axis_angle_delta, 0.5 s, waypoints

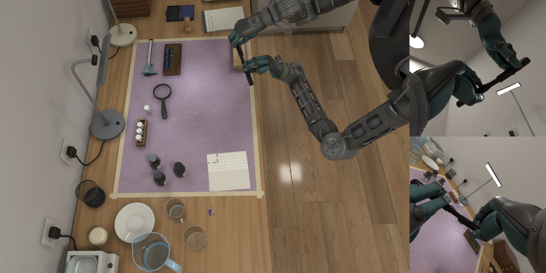R 560 -90 280, 38 -18 -91, 88 36 30, 13, tips 14 32 124, 24 61 125, 6 60 125, -10 43 55. L 532 10 251, 97 22 -1, 3 -18 -98, 12, tips 15 -32 124, 24 -59 126, 6 -59 125, -10 -43 56. Base. Camera 624 814 1243, 6 -47 -88, -100 0 -7

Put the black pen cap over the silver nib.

right position: 0.0 0.2 -0.2; rotation: -0.04 0.95 -0.31 6.1; gripper: 0.0; thumb: 0.2 1.4 -0.4; index: -0.1 -0.7 -0.2; middle: 0.0 -0.7 -0.3; ring: 0.0 0.0 0.0
left rotation: 0.26 -0.03 -0.96 0.1; gripper: 0.0; thumb: 0.3 -1.5 -0.5; index: -0.1 0.8 -0.2; middle: 0.0 0.6 -0.2; ring: 0.0 0.0 0.0
base: 0.0 0.1 0.0
